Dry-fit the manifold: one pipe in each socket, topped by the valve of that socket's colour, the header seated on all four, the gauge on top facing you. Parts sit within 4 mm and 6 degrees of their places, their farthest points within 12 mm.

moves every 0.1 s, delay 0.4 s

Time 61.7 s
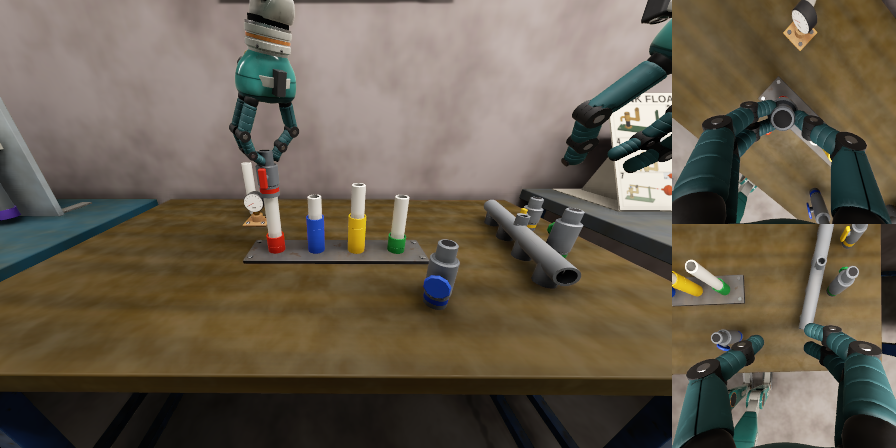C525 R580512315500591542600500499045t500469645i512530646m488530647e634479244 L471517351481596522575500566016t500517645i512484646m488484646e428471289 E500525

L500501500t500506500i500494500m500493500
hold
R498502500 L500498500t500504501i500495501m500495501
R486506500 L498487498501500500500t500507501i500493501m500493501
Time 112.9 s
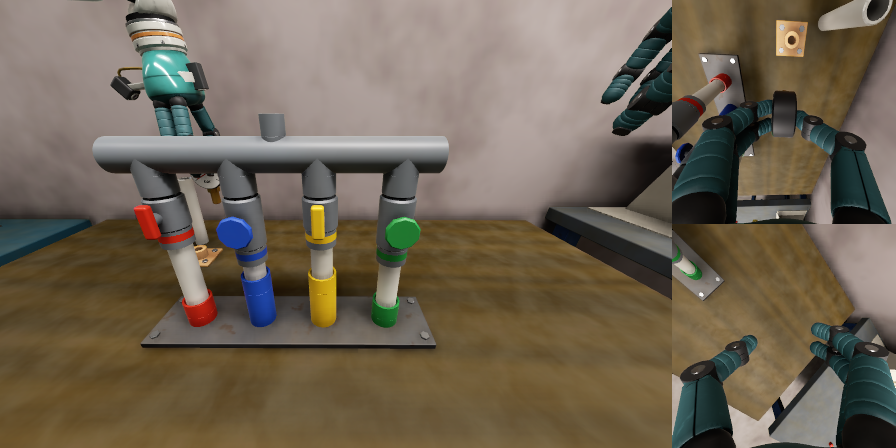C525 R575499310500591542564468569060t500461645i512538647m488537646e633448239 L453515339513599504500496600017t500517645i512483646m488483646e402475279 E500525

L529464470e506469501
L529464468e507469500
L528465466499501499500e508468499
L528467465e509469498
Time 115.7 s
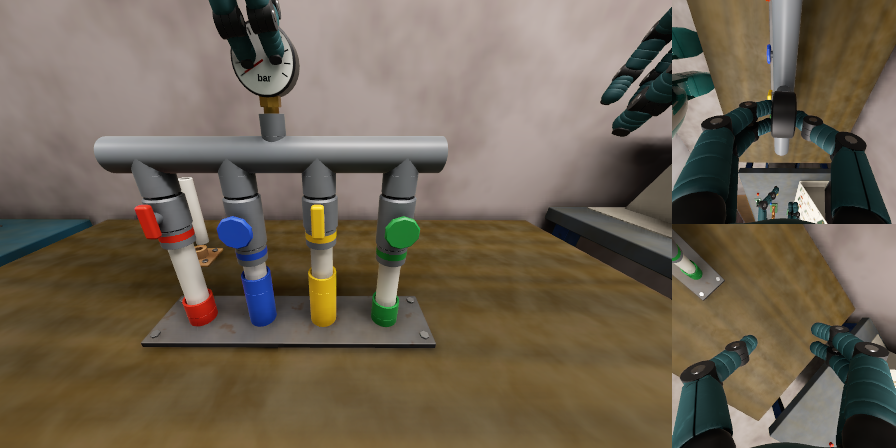C525 R575499310500591542564468570060t500461645i512538647m488537646e633447239 L487490305513599502501498600017t500517644i512483646m488483646e411453282 E500525

L499508500t500486494i500512496m500511496
L499504500t500501500i500501500m500501500
L500502500t500501500i500499500m500499500
L500501500t500502500i500498500m500498500
Lt500503500i500497500m500496500
L500500500t500506500i500494500m500494500
L500500500t500506500
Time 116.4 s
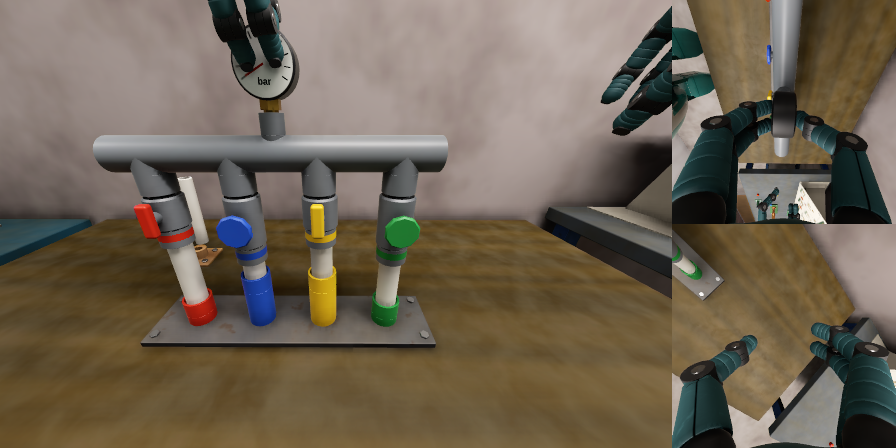C525 R575498310500591542564468569060t500461645i512538647m488537646e633447238 L487490305512599501501499600020t500519644i512482646m488481646e412453282 E500525

Lt500505501
hold
hold
L500501500
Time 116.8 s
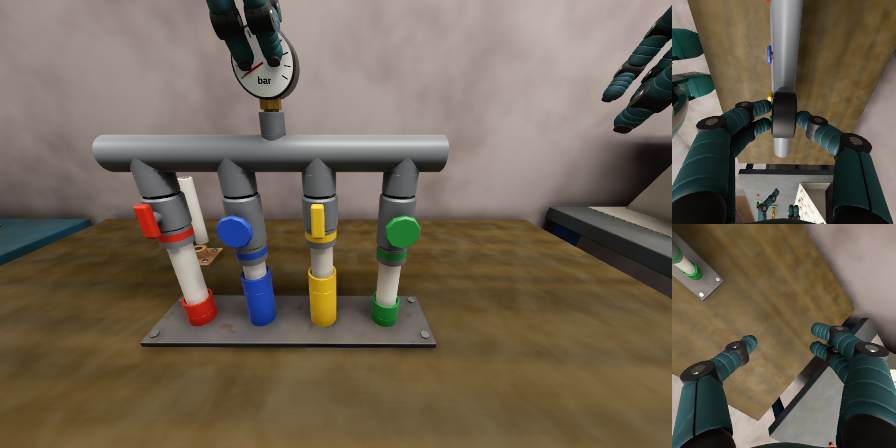C525 R575498310500591542564468569060t500461645i512538647m488537646e633447238 L487490305512599501501499600030t500524645i512477646m488476646e412453282 E500525

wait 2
L499501500
hold
L500501500
L500493500t500509500i500491500m500491500
L500479500t500517500i500483500m500483500
L490475502502503501500t500521500i500479500m500479500
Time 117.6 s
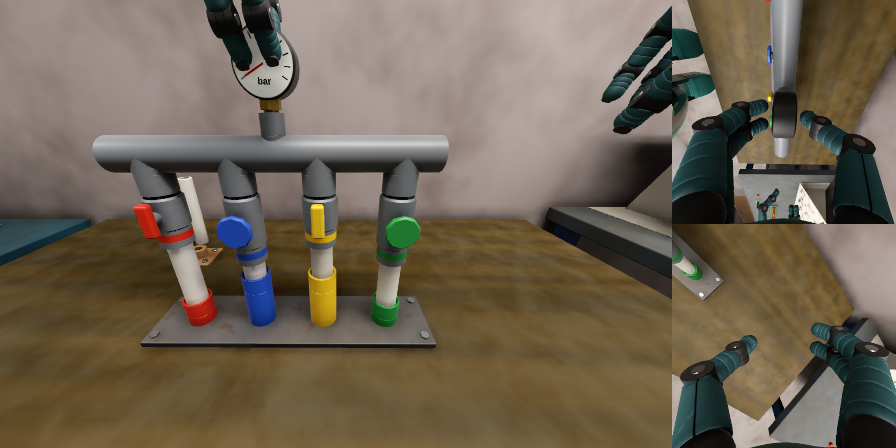C525 R575498310500591542564468569060t500461645i512538647m488537646e633447238 L486490305512599501501499600035t500527645i512475646m488475646e411453282 E500525

L471484504506508502500i500484500
L455495507508511502500m500491500
L449505508509512503500
L449511508509512504500
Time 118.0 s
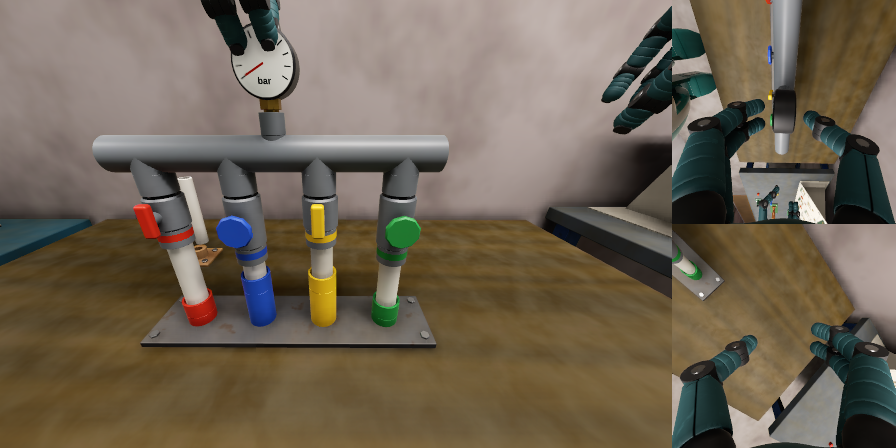C525 R575498310500591542564468569060t500461645i512538647m488537646e633447238 L486484305512599501502498600056t500538646i512464646m488464647e412450281 E500525

L450513508509512504500
L451513508508512505500
L450514508508512505500
L450514508509512505500
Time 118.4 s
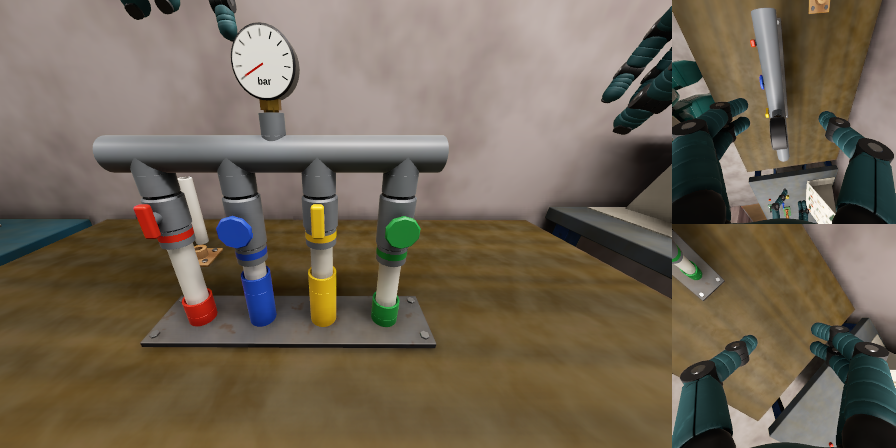C525 R575498310500591542564468569060t500461645i512538647m488537646e633447238 L467483308510599512518487597079t500549646i512453646m488452647e395451272 E500525

L450514507509512506500
L450513507508511507500e475498462
L450513508508511507500
L452513507508511506500
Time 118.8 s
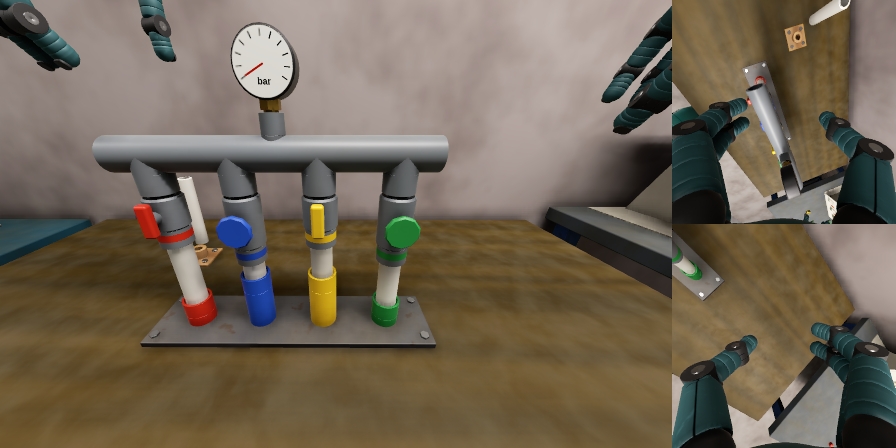C525 R575498310500591542564468569060t500461645i512538647m488537646e633447238 L445489312506597523536476590079t500549646i512452646m488452647e380455258 E500525

L455513507507510506500
L464510506506508506500
L475507504504506504500
L486504502502503502500
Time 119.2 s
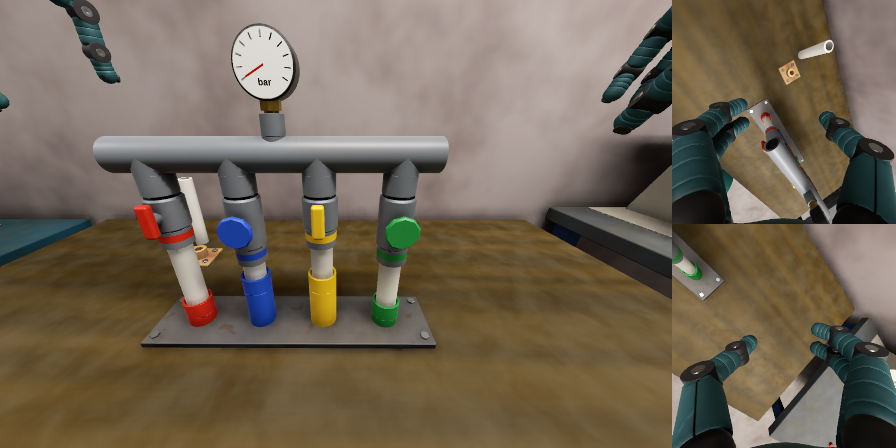C525 R575499310500591542564468569060t500461645i512538647m488537646e633447238 L421496316502593536555469577079t500549646i512452646m488452647e370454241 E500525

L495501501501501501500
hold
hold
hold
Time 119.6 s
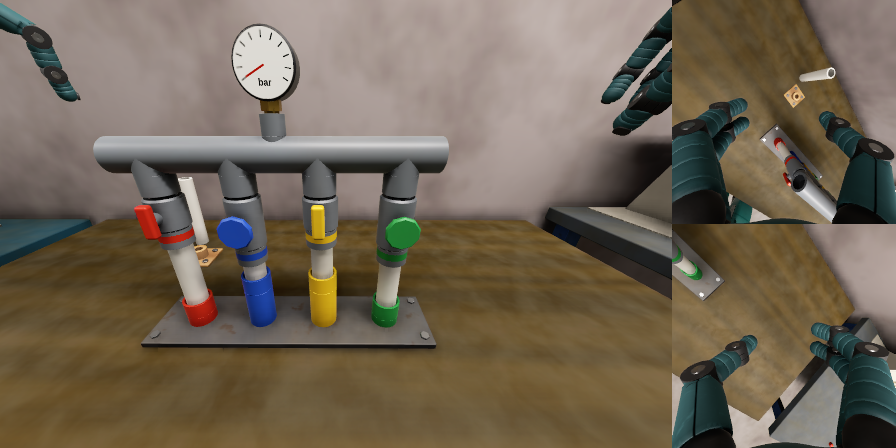C525 R575499310500591542564468569060t500461645i512538647m488537646e633447238 L410499318500591542564468570079t500549646i512452646m488452647e367453232 E500525

hold
hold
hold
hold
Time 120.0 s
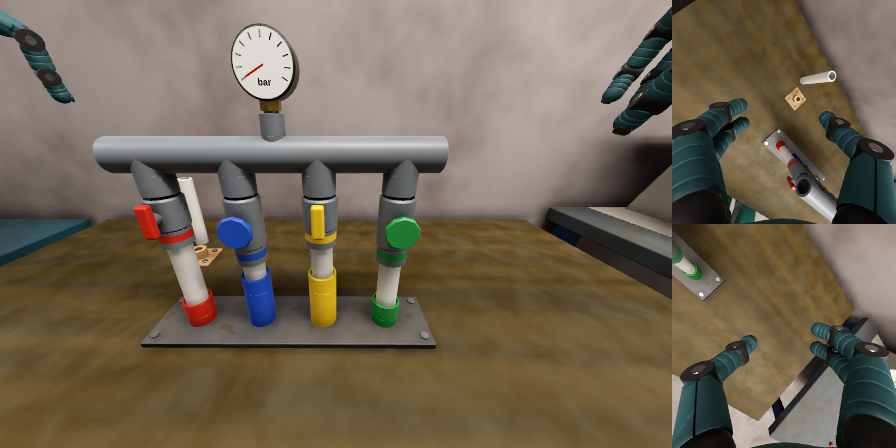C525 R575499310500591542564468569060t500461645i512538647m488537646e633447238 L409499318500591542564468569079t500549646i512452646m488452647e367453232 E500525

hold
hold
hold
hold
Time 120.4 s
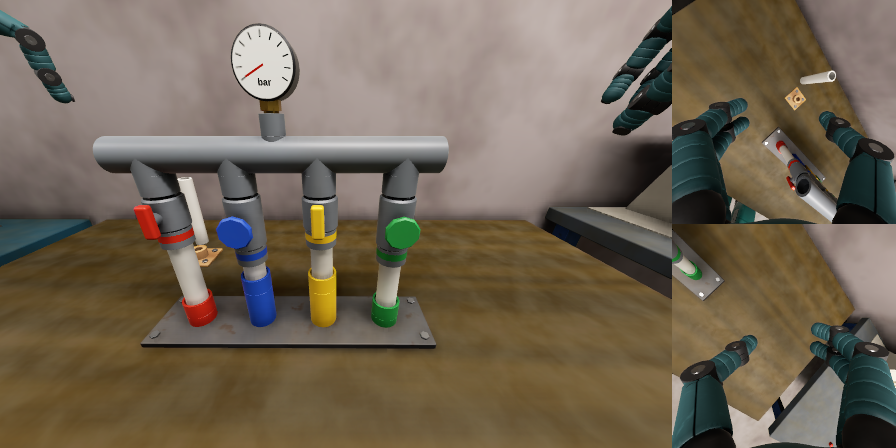C525 R575499310500591542564468569060t500461645i512538647m488537646e633447238 L409499318500591542564468570079t500549646i512452646m488452647e367453232 E500525

hold
hold
hold
hold
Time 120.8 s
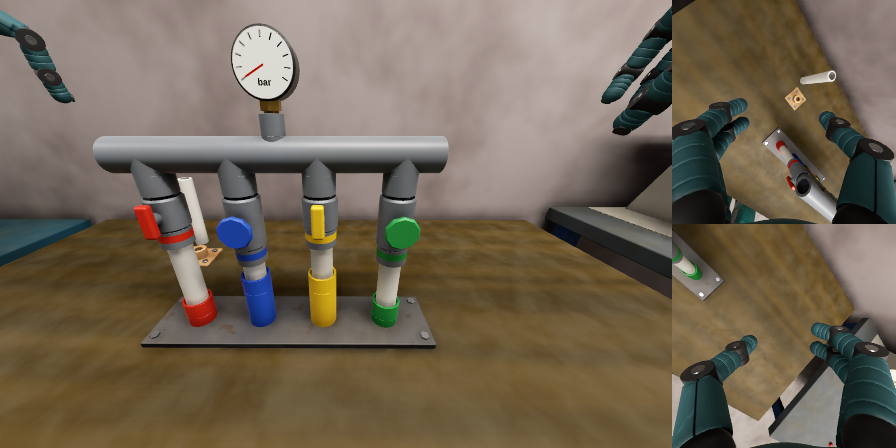C525 R575499310500591542564468569060t500461645i512538647m488537646e633447238 L409499318500591542564468570079t500549646i512452646m488452647e367453232 E500525

done
